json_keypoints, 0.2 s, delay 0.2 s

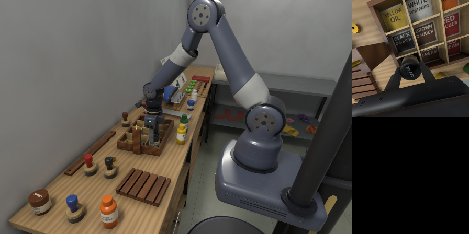R 486 -49 77, -1 0 -100, 12 -99 0, 49. Base. Camera 146 635 564, 29 -84 -45, -93 -35 5
{"arm": {"points": [486.5, -48.9, 197.1, 481.4, -14.2, 77.2, 489.7, -83.1, 77.0]}, "base": [0.0, 0.0, 0.000]}

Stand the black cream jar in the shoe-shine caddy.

{"arm": {"points": [486.7, -49.5, 184.7, 482.5, -19.8, 64.8, 489.6, -78.8, 64.7]}, "base": [-0.2, 0.0, 0.000]}
